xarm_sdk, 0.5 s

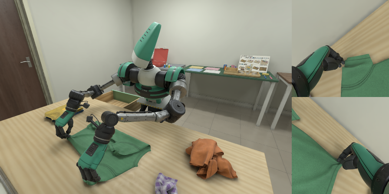R 664 -172 815, -1 0 -100, 100 -1 -1, 0, tips 9 53 118, 18 47 122, 3 60 126, -13 51 122, -28 52 109. L 752 143 826, -1 0 -100, -100 1 1, 0, tips 15 -63 116, 22 -48 125, 4 -44 123, -13 -47 122, -28 -49 110. Base. Camera 945 503 1286, -78 -49 -38, -53 85 -1
right.set_servo_cartesian([664.1, -171.9, 814.9, -179.3, 0.0, 89.2])
right.set_gripper_position(0)
right.move_thumb(9.2, 53.2, 118.4)
right.move_index(18.1, 47.3, 121.9)
right.move_middle(2.5, 59.6, 126.2)
right.move_ring(-13.0, 51.0, 121.9)
right.move_little(-28.0, 52.5, 109.2)
left.set_servo_cartesian([752.3, 142.5, 826.1, 179.2, 0.1, -90.7])
left.set_gripper_position(0)
left.move_thumb(15.2, -63.1, 116.0)
left.move_index(22.5, -48.1, 124.5)
left.move_middle(4.4, -44.4, 123.2)
left.move_ring(-12.9, -46.9, 121.8)
left.move_little(-27.6, -48.7, 109.6)
base.move(0.0, 0.0, 0.0)

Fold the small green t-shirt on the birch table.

right.set_servo_cartesian([663.1, -172.3, 819.3, -180.0, -0.2, 89.2])
right.move_thumb(19.5, 72.8, 106.8)
right.move_index(19.2, 37.1, 116.7)
right.move_middle(4.7, 46.0, 119.9)
right.move_ring(-13.0, 51.4, 121.8)
right.move_little(-28.0, 52.4, 109.2)
left.set_servo_cartesian([749.9, 142.5, 833.4, 179.7, 0.1, -90.7])
left.move_thumb(14.9, -53.0, 122.1)
left.move_index(21.4, -45.2, 121.1)
left.move_middle(3.3, -48.4, 123.0)
left.move_ring(-12.9, -50.9, 121.8)
left.move_little(-27.6, -52.7, 109.6)
base.move(0.2, 0.0, 0.0)
